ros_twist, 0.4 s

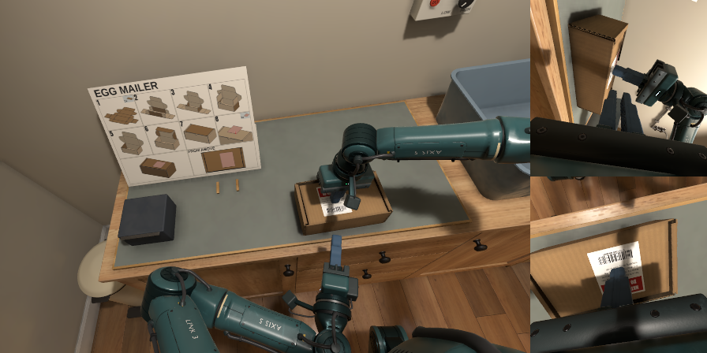R 465 19 99, -2 8 -100, -4 100 9, 0. L 344 48 122, 94 -30 -16, 17 1 99, 9. Base. Camera 163 174 718, 53 2 -85, -10 -99 -8

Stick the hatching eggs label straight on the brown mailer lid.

right_twist: {linear: {x: -0.062, y: -0.004, z: 0.016}, angular: {x: 0.00, y: 0.00, z: 0.00}}
right_gripper: {position: 0.000}
left_twist: {linear: {x: 0.000, y: 0.000, z: 0.000}, angular: {x: 0.00, y: 0.00, z: 0.00}}
left_gripper: {position: 0.009}
cmd_vel: {linear: {x: 0.000, y: 0.000}, angular: {z: 0.000}}
